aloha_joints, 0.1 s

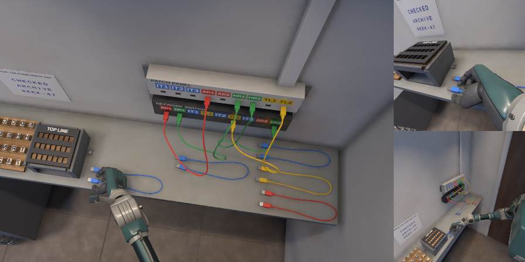R joints 14 37 -40 100 44 -32 51, 514 -30 863, 2 71 -71, 100 -2 0, 14, tips 16 26 125, 15 67 125, 7 44 74, -10 40 66, -22 39 60. Torso joints 790. Base. Camera 246 -401 2076, 38 6 -93, 15 -99 0
[0.248, 0.641, -0.695, 1.741, 0.767, -0.554, 0.883, 0.15, 0.016, 0.026, 0.125, 0.015, 0.067, 0.125, 0.007, 0.044, 0.074, -0.010, 0.040, 0.066, -0.022, 0.039, 0.060, 0.790, 0.000, 0.000, 0.000]

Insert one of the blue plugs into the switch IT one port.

[0.260, 0.644, -0.707, 1.728, 0.790, -0.553, 0.869, 0.06, 0.015, 0.032, 0.125, 0.015, 0.062, 0.125, 0.007, 0.043, 0.074, -0.010, 0.040, 0.066, -0.021, 0.039, 0.060, 0.790, 0.000, 0.000, 0.000]
